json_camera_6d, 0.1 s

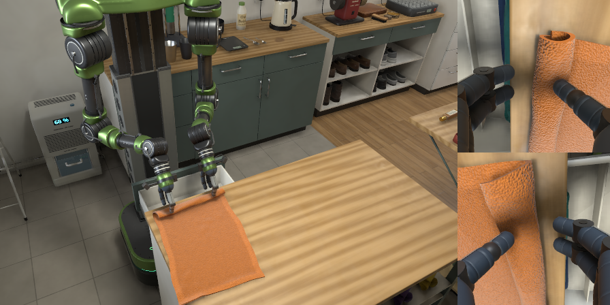R -233 205 1460, 4 86 51, -45 -44 78, 39, tips 0 -29 145, 12 27 147, -12 27 147. L -74 149 1535, 5 86 50, 45 43 -78, 39, tips 0 29 145, 12 -27 146, -12 -27 146. Base. Camera 1901, 2 -78 -62
{"right": {"position": [-0.233, 0.205, 1.460], "rotation": [-0.890, 0.267, -0.370, -0.454, -0.439, 0.776], "gripper": 0.039, "thumb": [0.000, -0.029, 0.145], "index": [0.012, 0.027, 0.147], "middle": [-0.012, 0.027, 0.147]}, "left": {"position": [-0.074, 0.149, 1.535], "rotation": [0.893, -0.261, 0.366, 0.447, 0.431, -0.784], "gripper": 0.039, "thumb": [0.000, 0.029, 0.145], "index": [0.012, -0.027, 0.146], "middle": [-0.012, -0.027, 0.146]}, "base": [0.000, 0.000, 0.000]}

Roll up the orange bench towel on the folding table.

{"right": {"position": [-0.233, 0.209, 1.464], "rotation": [-0.890, 0.267, -0.370, -0.455, -0.483, 0.748], "gripper": 0.039, "thumb": [0.000, -0.028, 0.145], "index": [0.012, 0.027, 0.147], "middle": [-0.012, 0.027, 0.147]}, "left": {"position": [-0.074, 0.154, 1.539], "rotation": [0.893, -0.261, 0.367, 0.449, 0.480, -0.753], "gripper": 0.039, "thumb": [0.000, 0.029, 0.145], "index": [0.012, -0.027, 0.146], "middle": [-0.012, -0.027, 0.146]}, "base": [0.000, 0.000, 0.000]}
